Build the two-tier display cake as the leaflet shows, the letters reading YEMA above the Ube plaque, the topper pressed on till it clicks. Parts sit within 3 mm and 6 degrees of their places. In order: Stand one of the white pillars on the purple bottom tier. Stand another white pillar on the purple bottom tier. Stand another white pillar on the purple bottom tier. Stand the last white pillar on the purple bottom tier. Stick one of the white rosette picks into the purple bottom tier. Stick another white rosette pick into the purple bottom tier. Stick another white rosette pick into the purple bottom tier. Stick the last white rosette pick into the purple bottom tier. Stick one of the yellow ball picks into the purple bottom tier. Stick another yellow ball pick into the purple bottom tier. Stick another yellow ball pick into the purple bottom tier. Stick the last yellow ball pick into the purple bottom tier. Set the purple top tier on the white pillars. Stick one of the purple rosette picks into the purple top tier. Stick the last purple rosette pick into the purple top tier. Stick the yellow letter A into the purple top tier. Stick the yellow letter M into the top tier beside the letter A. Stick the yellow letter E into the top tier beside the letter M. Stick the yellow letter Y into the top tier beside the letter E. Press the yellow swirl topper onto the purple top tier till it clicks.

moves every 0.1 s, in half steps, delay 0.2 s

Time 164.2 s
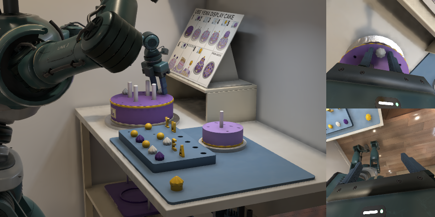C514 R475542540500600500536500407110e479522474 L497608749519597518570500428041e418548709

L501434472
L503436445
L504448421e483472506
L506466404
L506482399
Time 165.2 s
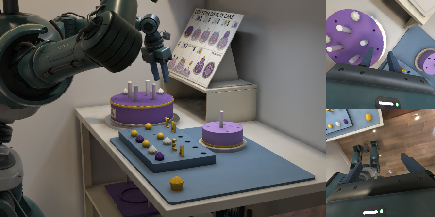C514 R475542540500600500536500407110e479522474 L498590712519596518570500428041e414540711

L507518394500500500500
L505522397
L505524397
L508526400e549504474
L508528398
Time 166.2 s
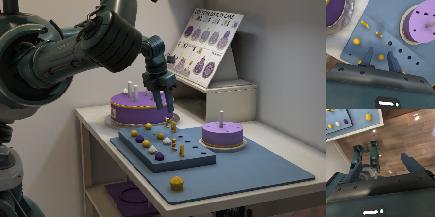C514 R475542540500600500536500407110e479522474 L502603655518597518570500429041e437545698

L503542425
L502534449
L501526474
L501514490
hold
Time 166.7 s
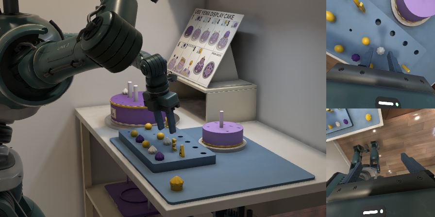C514 R475542540500600500536500407110e479522474 L503613636518597518570500429041e449550686

hold
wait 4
L500506502
L500514502
L498526502
L498532500
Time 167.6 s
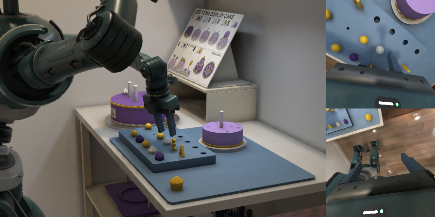C514 R475542540500600500536500407110e479522474 L503615635518597518570500429041e449552685

L500528500
L500520500500500498460
L500510500
L500504500
hold
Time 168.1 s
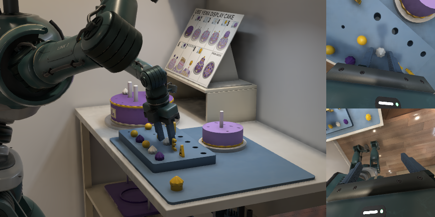C514 R475542540500600500536500407110e479522474 L502622635519597518570499429036e449556685

hold
L500492500
L500482500
L500470500
L499460504e499476506
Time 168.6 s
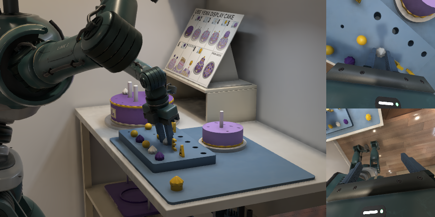C514 R475542540500600500536500407110e479522474 L502622635519597518570499429026e449556685

L489452524500500502500e487466522
L475450545
L464456569
L458462584
L455470590
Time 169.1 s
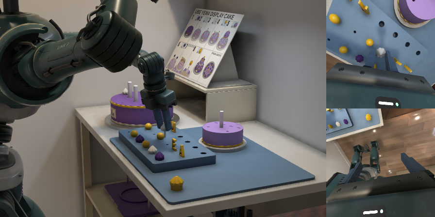C514 R475542540500600500536500407110e479522473 L500610640519597518570500428026e445549690

L451474595e415480559
L451478595e410480554
L451480595
L451484595
L451484595
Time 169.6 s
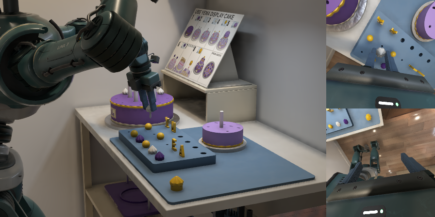C514 R475542540500600500536500407110e479522474 L487602665519597517570499428026e423544707

L451488595
L450490597
L451492595500498502500
L451494593e420494504
L455498588e427496499
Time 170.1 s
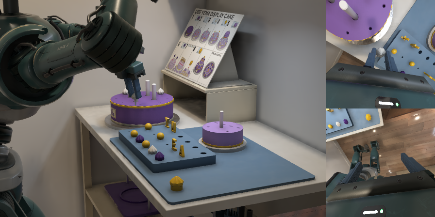C514 R475542540500600500536500407110e479522474 L474598691519597517570499428026e396543715

L459504578e441500497
L471510556e459502497
L484510532
L494506515
L499502504
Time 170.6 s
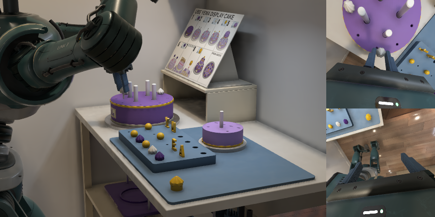C514 R475542540500600500536500407110e479522474 L463598713518597517570499429026e379543714

hold
hold
hold
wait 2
L498508498
L496514499
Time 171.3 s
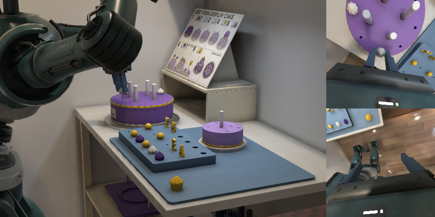C514 R475542540500600500536500407110e479522474 L462599715518597518570500429026e378543714

L498518498500500498500
L500520498
L500526500
L500530500
L500526500
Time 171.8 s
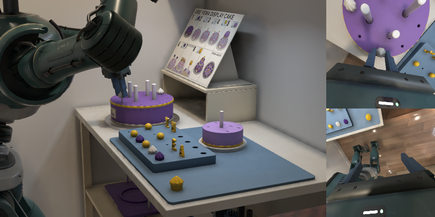C514 R475542540500600500536500407110e479522474 L461603714519597518570499429026e377543714

L500516500
L500508500
hold
hold
L500502500500500502515
hold
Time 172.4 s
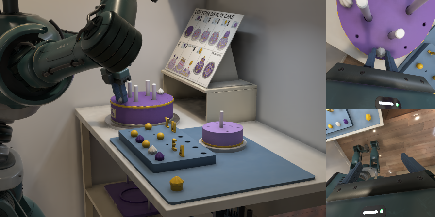C514 R475542540500600500536500407110e479522474 L461608714519596518570499429026e378544714

L500500500500500500500
L500500500
hold
hold
L500484500
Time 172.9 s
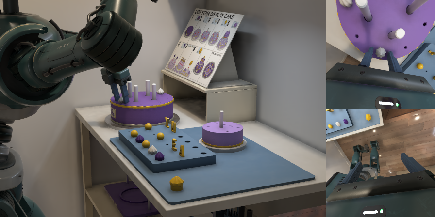C514 R475542540500600500536500407110e479522474 L461608714519597518570500429041e378544714

L501468496
L507456475
L518454447
L526468420
Re500500502 L532482401e561492505
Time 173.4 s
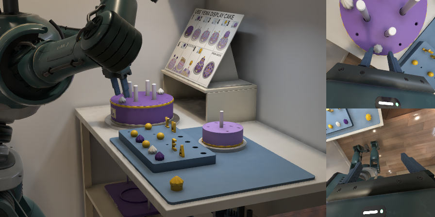C514 R475541540500600500536500407110e479522474 L462601711519597518570499429041e378544714

L533496395e573492503
L533502395e582496498
L533508393
L533512395
L533514395
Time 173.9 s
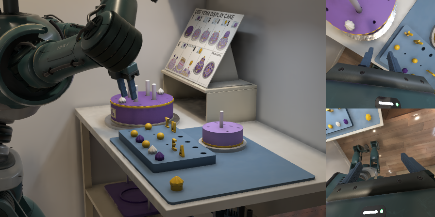C514 R475541540500600500536500407110e479522474 L471598683519597518570500429041e396542715

L533516395e603504467
L533518393
L531518393
L531520395500502498500
L532524397
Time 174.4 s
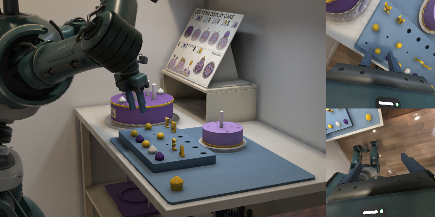C514 R475542540500600500536500407110e479522474 L480603654518597518571500429041e424544707

L532526397e583518425
L530526400e575514422
L529528406e563518424
L526530416e550522429
L519526441
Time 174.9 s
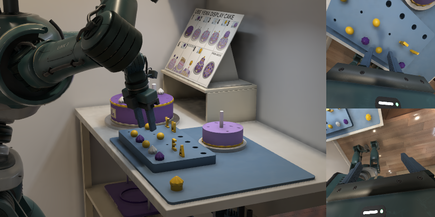C514 R475542540500600500536500407110e479522474 L488609626518597518570500429041e448549687

L510520467
L504510487
hold
L500500500
hold
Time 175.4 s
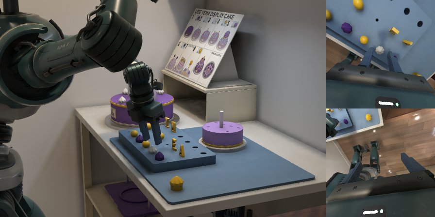C514 R475542540500600500536500407110e479522474 L492615615519597518570500429041e456553675

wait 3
L500506500
L498514500
L498526500
L498532500
L498528500
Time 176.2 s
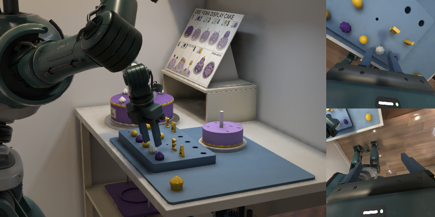C514 R475542540500600500536500407110e479522474 L491617615519597518570500428041e456554675

L500518500500500500460
L500510500
L500504500
hold
hold
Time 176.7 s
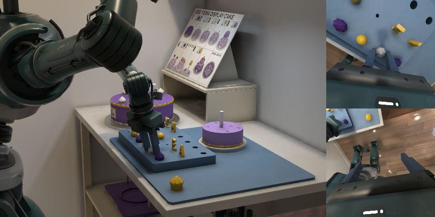C514 R475542540500600500536500407110e479522474 L491622615519597518570500429027e455557674

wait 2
L500492500
L500482500
L500470500
L500460504
L501452526e491468525
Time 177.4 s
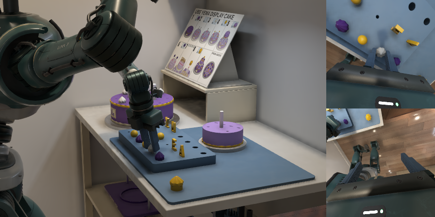C514 R475542540500600500536500407110e479522474 L491620615519597518570500429026e455557675

L502452552e477464545
L503456576e463470559
L504464594e450474569
L505472602e440478572
L505476602e441478562
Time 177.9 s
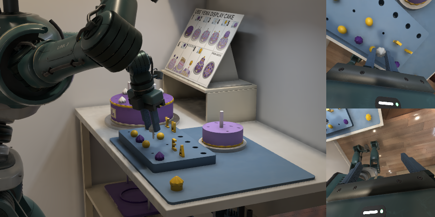C514 R475542540500600500536500407110e479522474 L492607628519597518570500428026e451549683

L505478602500500502500
L505480604
L505482604
L503486602
L505486604e442488535
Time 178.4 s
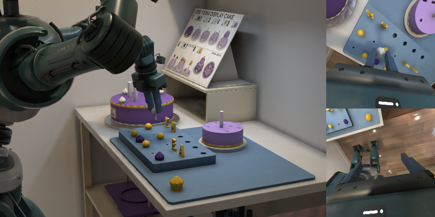C514 R475541540500600500536500407110e479523474 L493601657518597517570500428026e434544700

L505486606
L505490606
L503494604
L503494604
L505494604500500500500
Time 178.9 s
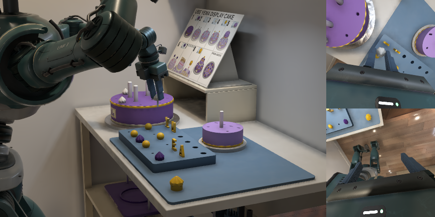C514 R475542540500600500536500407110e479522474 L495598685519597517570500428026e419542709

L504498596
L502504584e487498506
L503508560e492496503
L502508534
L500506514
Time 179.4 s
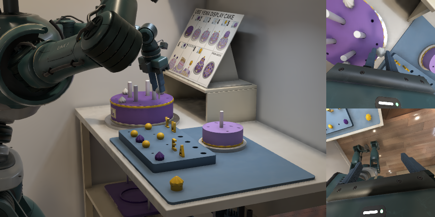C514 R475541540500600500536500407110e479522474 L496598711518597517570500428026e412543711

hold
hold
hold
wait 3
L500510500
L500518502
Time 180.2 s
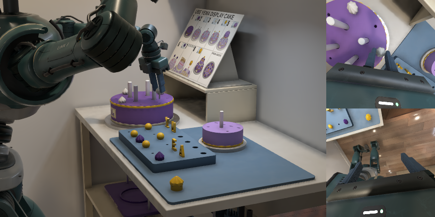C514 R475542540500600500536500407110e479522474 L496599714519597518570500428026e411543712

L502522502
L500522500
L500526500
L500528500
L500526500
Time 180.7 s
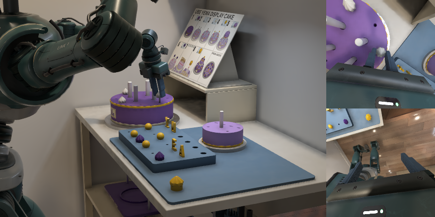C514 R475542540500600500536500407110e479522474 L496604714518597518570500428026e412545711

L500518500
hold
hold
hold
L500502500500500500515
hold
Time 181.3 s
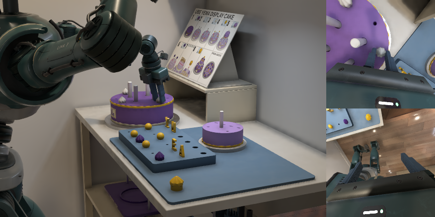C514 R475542540500600500536500407110e479522474 L496608714519597518570500428026e412547711

hold
L500500500
hold
hold
L500484500
L500468496500502500497
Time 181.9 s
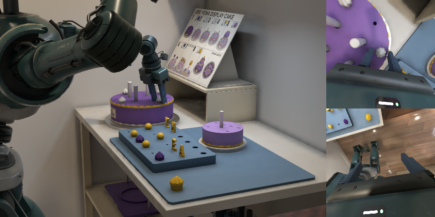C514 R475542540500600500536500407110e479522474 L496608714519597518570500428041e412547711

L495462474500508500500
L487466447500516500500
L480488420500522500500
L476514404500528500500e490496503
L476534400498530500500
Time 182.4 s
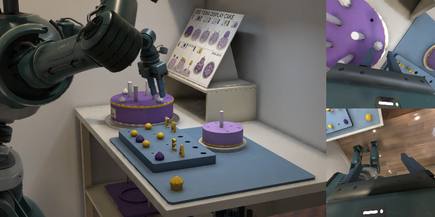C514 R475542540500600500536500407110e479522474 L495601708520597517565500424038e410544712

L476544404498528500500
L477550414500526502500
L481550426500522500500
L488540449500514500500
L493530475500508500500
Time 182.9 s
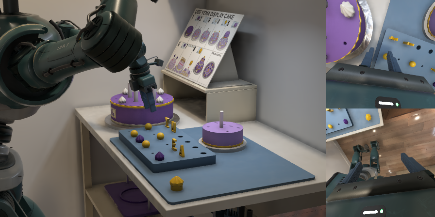C514 R475542540500600500536500407110e479522474 L488610683523597511543500410038e410547712

L499516490
L500504498
hold
hold
hold
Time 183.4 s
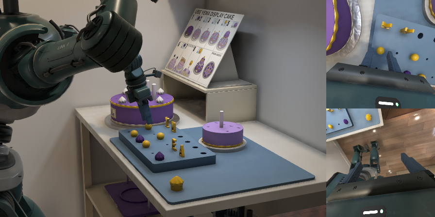C514 R475542540500600500536500407110e479522474 L486616675524597509537500407038e412550711

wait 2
L502510502
L504522501
L504528500
L502524500500500500462
L500514500
hold
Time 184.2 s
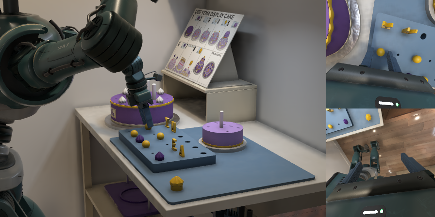C514 R475542540500600500536500407110e479522474 L487620675524597509537500407038e413552711

L500502500
hold
hold
L500494500
L500484500
L500470500
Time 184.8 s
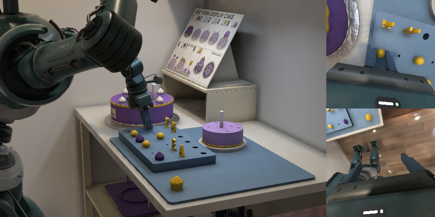C514 R475542540500600500536500407110e479522474 L487622676524597509537500407023e413552711

L499460504500498500500
L499450524500496500500e483472508
L496446547498494500500
L493442569498494500500
L492442582500492502500
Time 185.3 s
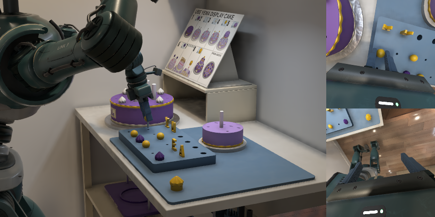C514 R475542540500600500536500407110e479522474 L486613678524597510538500407023e411548712

L493442586500490502500
L491442588500490500500
L491446590502490500500
L491448592502490500500
L491452592500490500500
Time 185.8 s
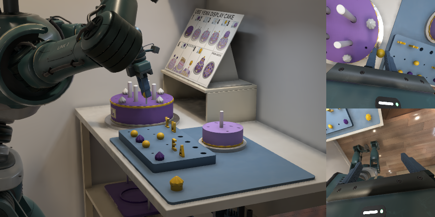C514 R475542540500600500536500407110e479522474 L484597699523597510545499411023e400543714

L490456596500490500500e486484500
L490462598500490500500e496486500
L492468598500490500500e504490500
L490480600502490502500
L490494600502490500500
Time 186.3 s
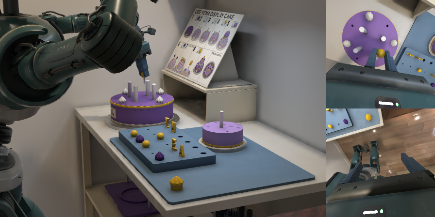C514 R475542540500600500536500407110e479522474 L482584725522597513553499415023e396540715

L492520594502490500500
L491546586502490500500
L495566559
L498572532502496500500
L500558514
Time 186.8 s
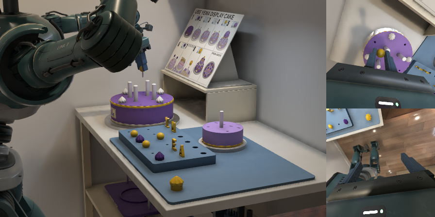C514 R475542540500600500536500407110e479522474 L479587751521597515561499421023e400540714

L501536506
L500518500
L500506498
hold
hold
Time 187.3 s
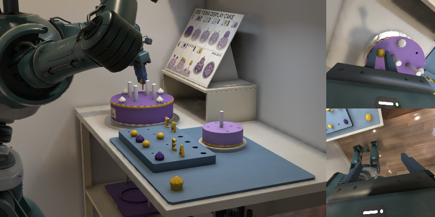C514 R475542540500600500536500407110e479522474 L479599756520597516562500422023e401545714

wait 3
L502506504
L505512505502500498500
L504516503
L500518502502500498500e496500500
L500526500e498498500
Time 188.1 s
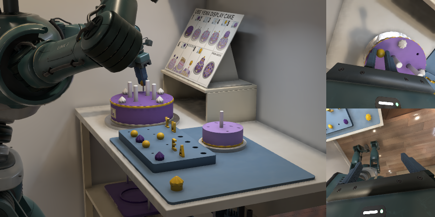C514 R475542540500600500536500407110e479522474 L480601757521596517562500422023e402545714

L500530500e502506500
L500524500
L500516500
L500508500
hold
